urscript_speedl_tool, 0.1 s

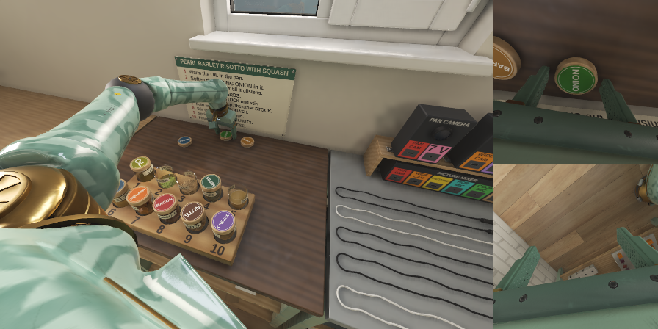R 422 583 -519, 1 100 0, -77 1 64, 110. L -90 469 656, 9 97 20, -91 0 41, 72. Base. Head 40 45. Camera 1312, 0 71 71, 100 0 0

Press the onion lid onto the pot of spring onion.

speedl(in_tool([0.000, 0.000, 0.000, 0.00, 0.00, 0.00]), a=5) # right
rq_move(0) # right
speedl(in_tool([-0.001, -0.001, 0.004, 0.00, 0.00, 0.00]), a=5) # left
rq_move(162) # left
set_base([0.000, 0.000, 0.00])
set_head([0.00, 0.00])
